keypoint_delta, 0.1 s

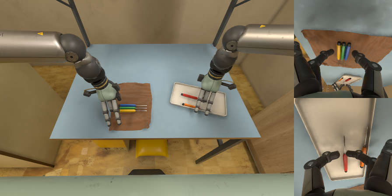R 279 545 386, -1 100 -4, -33 -4 -94, 14, tips 0 -17 129, 23 103 129, 0 15 131, -23 101 131. L -135 525 330, 24 97 0, -1 1 100, 46, tips 0 33 145, 23 -103 129, 0 -31 147, -23 -103 129. Base. Camera 573, 0 82 57, 100 0 0

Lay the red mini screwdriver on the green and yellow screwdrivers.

R503503494499501498498500498t500500500i500499500m500500500r500502498 L499500500501500505501500496t500501500i500501501m500501500r500500500 B500500500
